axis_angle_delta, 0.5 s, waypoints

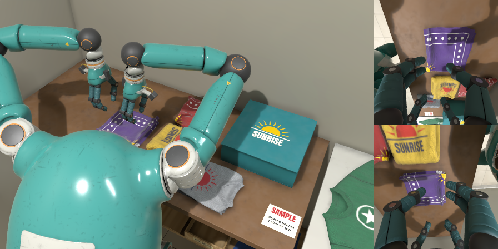R 344 -23 153, 3 8 -100, -94 33 0, 40, tips 0 -29 145, 12 28 147, -12 28 147. L 386 96 152, -4 -10 -99, 94 -34 -1, 40, tips 0 29 145, 12 -28 147, -12 -28 146. Base. Camera -469 -356 897, 72 14 -68, 19 -98 0

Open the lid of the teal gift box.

right position: -0.1 -0.1 0.0; rotation: 0.88 -0.48 -0.03 0.1; gripper: 4.0; thumb: 0.0 0.0 0.0; index: 0.0 0.0 0.0; middle: 0.0 0.0 0.0
left position: -0.1 -0.1 0.0; rotation: 0.89 -0.44 -0.08 0.1; gripper: 4.0; thumb: 0.0 0.0 0.0; index: 0.0 0.0 0.0; middle: 0.0 0.0 0.0
base: -3.0 -6.6 -7.0
